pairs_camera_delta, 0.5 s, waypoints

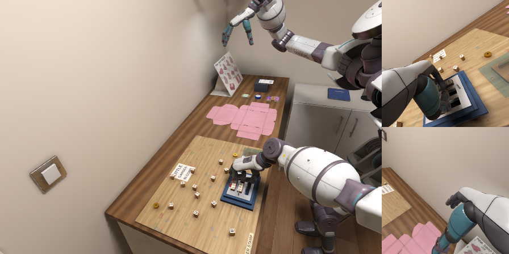R 260 -467 1136, 8 83 56, -98 -4 19, 119, tips 21 -14 152, 30 130 154, 6 130 155. L 231 242 921, 7 83 55, 94 13 -32, 3, tips 24 -41 133, 27 -74 135, 9 -55 78. Base. Camera 1644, -8 -83 -56

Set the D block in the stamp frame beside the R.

R: position x=+0 y=+0 z=+0 | L: position x=-2 y=+4 z=-2 rotation rx=+1.0 ry=-0.3 rz=+0.4 grip=-3 thumb thumb_x=+1 thumb_y=-6 thumb_z=-3 index index_x=+1 index_y=+7 index_z=-3 middle middle_x=+0 middle_y=+0 middle_z=+0 | base forward=+0 left=+0 turn_left=+0.0
